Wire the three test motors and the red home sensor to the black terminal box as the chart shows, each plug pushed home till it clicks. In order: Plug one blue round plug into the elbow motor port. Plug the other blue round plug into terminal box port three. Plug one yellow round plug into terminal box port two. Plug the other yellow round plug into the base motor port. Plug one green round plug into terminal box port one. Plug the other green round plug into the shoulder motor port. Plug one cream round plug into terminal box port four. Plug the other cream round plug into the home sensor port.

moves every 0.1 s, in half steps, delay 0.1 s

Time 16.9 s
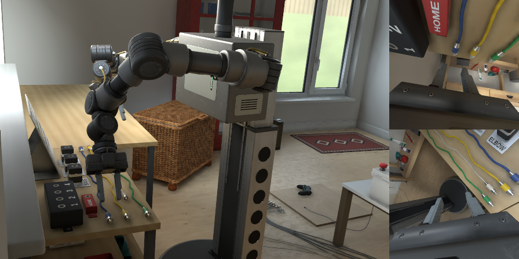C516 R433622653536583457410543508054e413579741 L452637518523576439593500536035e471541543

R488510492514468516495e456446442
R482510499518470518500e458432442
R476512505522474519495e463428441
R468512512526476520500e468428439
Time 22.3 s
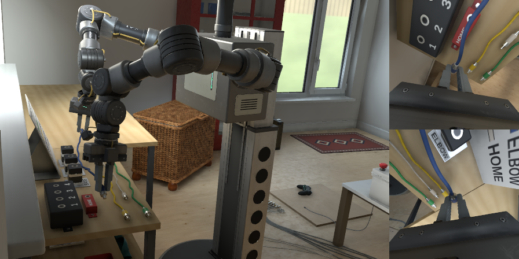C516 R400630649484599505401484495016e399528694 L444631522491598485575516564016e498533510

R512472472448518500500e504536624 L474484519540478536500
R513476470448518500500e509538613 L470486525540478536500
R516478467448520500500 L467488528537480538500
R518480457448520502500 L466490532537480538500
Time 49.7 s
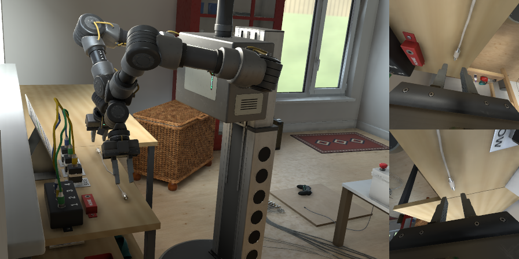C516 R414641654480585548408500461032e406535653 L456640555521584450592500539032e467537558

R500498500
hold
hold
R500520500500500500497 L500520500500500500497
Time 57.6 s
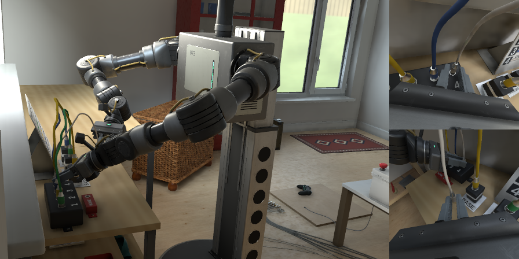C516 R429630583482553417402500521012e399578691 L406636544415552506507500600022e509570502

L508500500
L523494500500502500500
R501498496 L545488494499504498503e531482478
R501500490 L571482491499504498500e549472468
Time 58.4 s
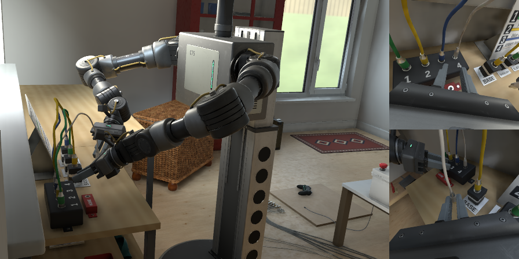C516 R430630579482553417402500521012e399578687 L424631541417555511513501599030e524564493

R506500452 L592470447496526484506
R505502445e506494441 L584472447496526484500e588446482
R506502437e509492434 L570476453498522485500
R507502431e513496433 L551482467499518489500
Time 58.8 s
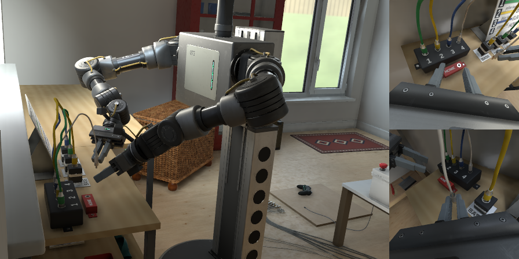C516 R431631568482553417402500521012e401578674 L445625529428565523532501595043e547551487

R506502427e517500432 L531490480498512491500
R506504429e521502435 L513496491
R503508430e522504438 L503500497501500498503
R501512432 L500500500500500500500
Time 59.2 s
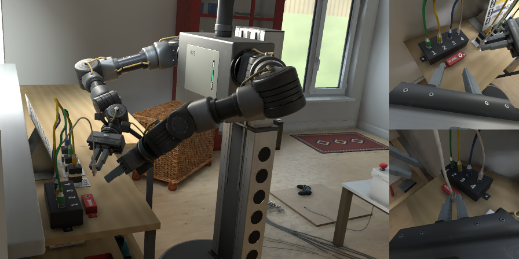C516 R432632553482553417402500521012e405578660 L451623526432568528538500592043e551548487

R498518443
R490524462
R487524482
R490518493
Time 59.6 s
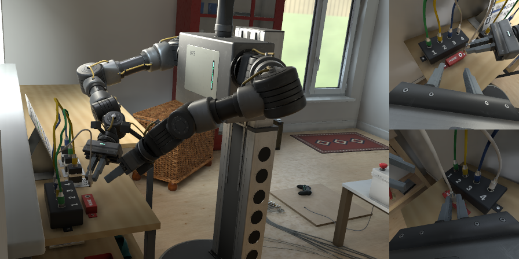C516 R431635543482553417402500521012e408580654 L451623526432568528538500592046e551548487

R494510498
hold
hold
hold
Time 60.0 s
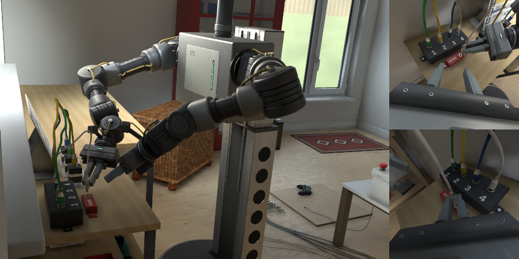C516 R430638542482553417402500521012e409582654 L451623526432568528538500592046e551548487

hold
hold
hold
hold
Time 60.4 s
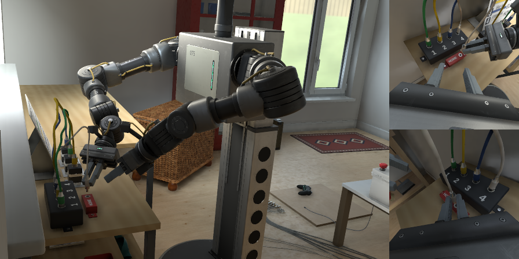C516 R430638542482553417402500521012e409582654 L451623526432568528538500592046e551548487

R500508500
R501518502
R501520502
R502516501e503504497
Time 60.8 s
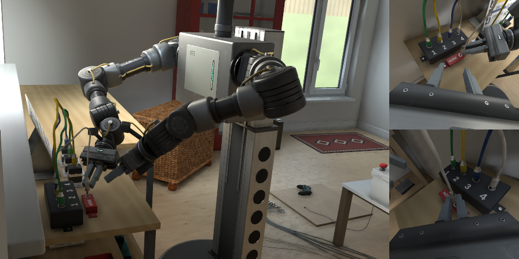C516 R430640542482553417402500521012e409583654 L451623526432568528538500592046e551548487

R500514500
R500516500
R502518501502500499500
R500522500
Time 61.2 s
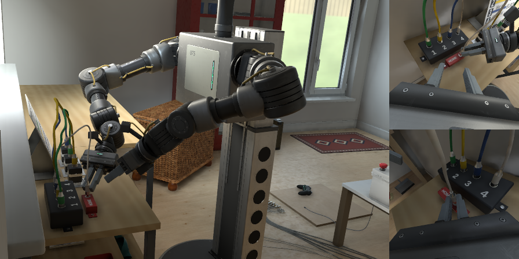C516 R430642542482552417402500521012e410584654 L451623526432568528538500592046e551548487

R500524500504500499500
R500526500
R500526500
hold
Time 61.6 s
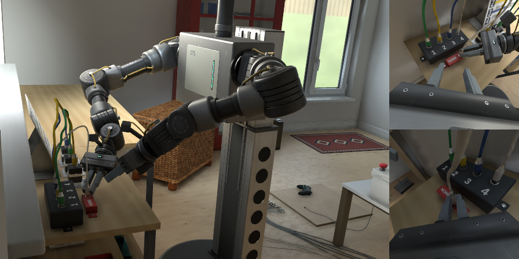C516 R430644542482553417402500522012e411586653 L451623526432568528538500592046e551548487

R499510502
R499504502502498499500
R499500502
R500496500
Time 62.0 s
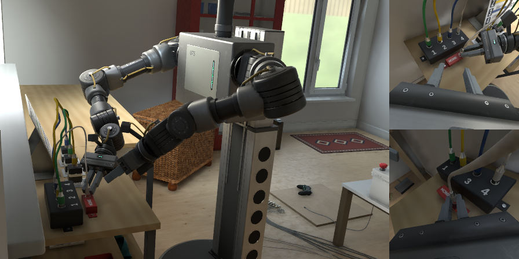C516 R430644542482553417402501521012e411586654 L451623526432568528538500592046e551549487

hold
R500494500499500502500
hold
hold
R499496502498500499510
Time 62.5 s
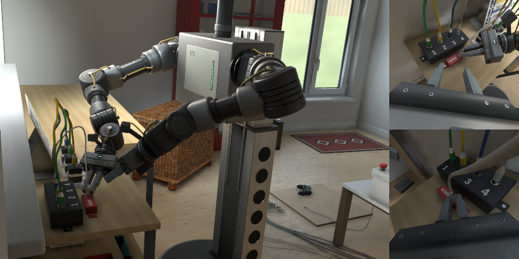C516 R430644542482554417402500521012e411586654 L451623526432568528538500592046e551548487

hold
hold
R501496502
hold
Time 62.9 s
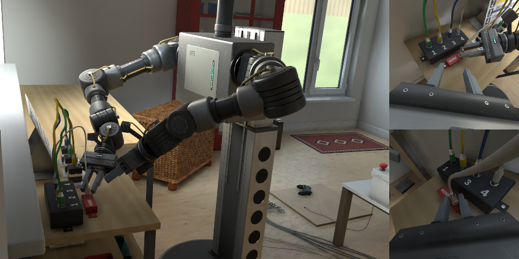C516 R430644542482553417402500521022e410586654 L451623526432568528538500592046e551548487

R504498516e494492507
R507492533502502501503
R513484558
R517478578504504499505
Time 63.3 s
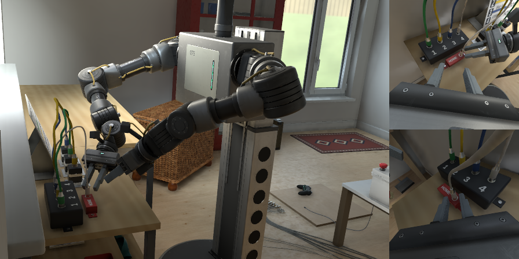C516 R431642547482553417402500522025e409584656 L451623526432568528538500592046e551548487

R520468591507506498500e472478554
R523458594509508496507e475466545
R527452593512512495500e476450524
R528448591516514494506e482428491
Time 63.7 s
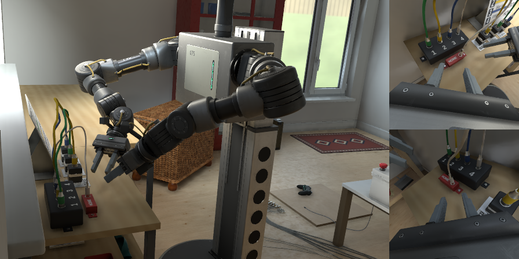C516 R435635565479558421403501526037e404580666 L451623526432568528538500592046e551548487

R524448584516514496500e492404454
R520452576516514496500e507382423
R512462560513512498500e519384418
R506470543511510499500e527400429
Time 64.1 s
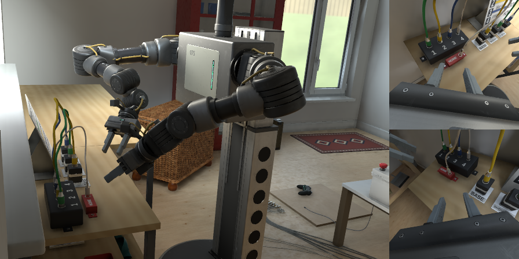C516 R441625582475566429406501534043e402563661 L451623526432568528538500592046e551548487

R501486525e517436455
R499496510504504501503e510470478
Re508490488 Le503500503
R500500500500500500500
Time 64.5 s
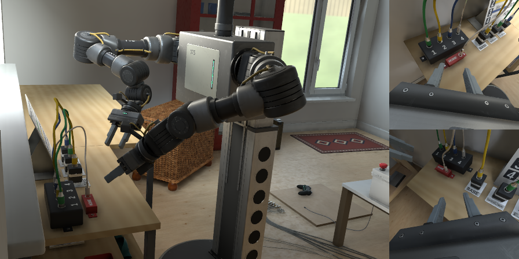C516 R441622586472568432407500538046e405549651 L451622526432568528538500592046e551548487

hold
hold
hold
hold
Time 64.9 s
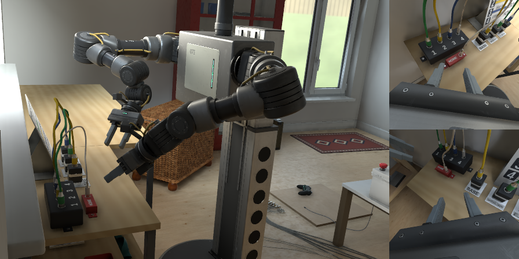C516 R441622586472568432407500538046e405550652 L451623526432568528538500592046e551548487

hold
hold
hold
hold
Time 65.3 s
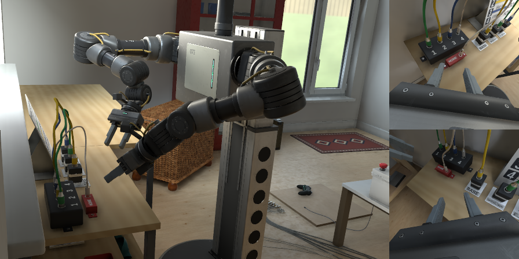C516 R441622586472568432407500538046e405550652 L451623526432568528538500592046e551549487

hold
